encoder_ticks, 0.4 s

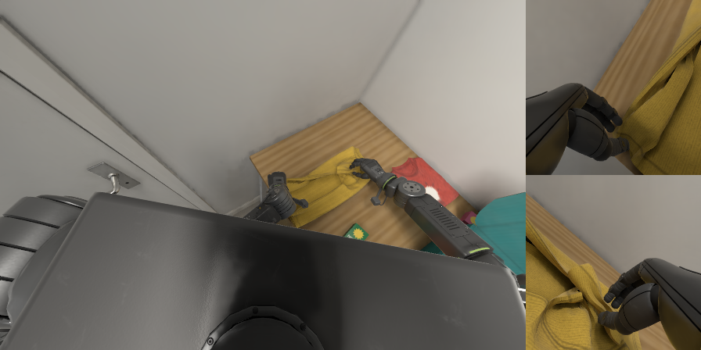R joints 2 56 -33 88 132 -16 -87, 474 -294 843, 34 25 -91, 74 53 43, 12, tips 13 26 105, 17 51 105, 4 52 105, -10 51 102, -23 52 92. L joints -12 -1 -44 107 -43 -72 54, 358 -10 838, 10 2 -99, -98 -15 -10, 17, tips 12 -25 105, 18 -54 106, 3 -54 105, -10 -54 102, -23 -54 92. Torso joints 830. Base. Camera 110 9 1477, 40 7 -91, 18 -98 0
2069,2686,1673,3055,3550,1869,1053,12,13,26,105,17,51,105,4,52,105,-10,51,102,-23,52,92,1914,2039,1544,3268,1563,1229,2658,17,12,-25,105,18,-54,106,3,-54,105,-10,-54,102,-23,-54,92,830,0,0,2048

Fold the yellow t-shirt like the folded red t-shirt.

2371,2800,1278,3102,3404,1968,1360,25,13,20,105,17,58,105,4,58,105,-10,58,102,-23,60,92,1921,2036,1551,3274,1577,1219,2643,26,12,-19,105,18,-59,106,3,-59,105,-10,-60,102,-23,-61,92,830,0,0,2048
